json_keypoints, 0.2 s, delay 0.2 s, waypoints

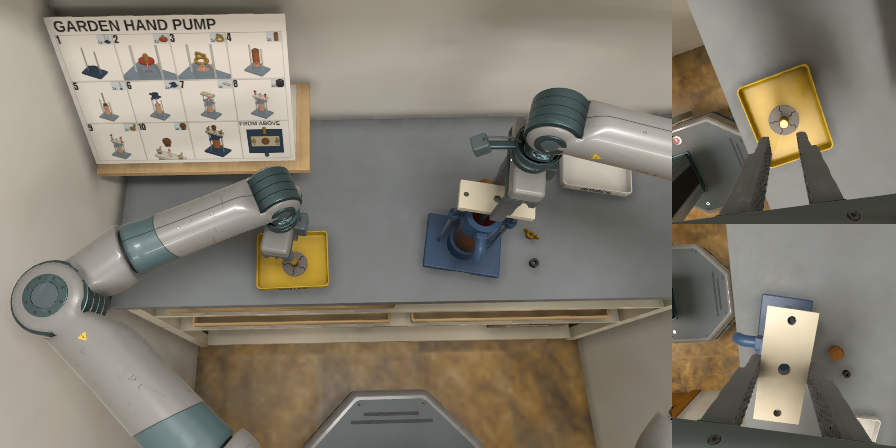R 565 -135 1073, 0 0 -100, 98 -19 0, 56. L 530 254 936, 0 0 -100, 98 -18 0, 32. Base. Camera 208 165 1916, 35 -1 -94, -2 -100 0
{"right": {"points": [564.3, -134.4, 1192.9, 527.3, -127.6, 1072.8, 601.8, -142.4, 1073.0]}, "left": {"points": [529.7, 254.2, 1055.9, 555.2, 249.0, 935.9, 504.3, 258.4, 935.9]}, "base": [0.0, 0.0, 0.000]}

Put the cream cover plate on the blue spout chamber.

{"right": {"points": [562.8, -130.3, 1193.6, 532.0, -124.4, 1073.5, 594.2, -137.2, 1073.7]}, "left": {"points": [530.0, 253.6, 1056.2, 555.2, 248.8, 936.1, 504.3, 257.9, 936.2]}}
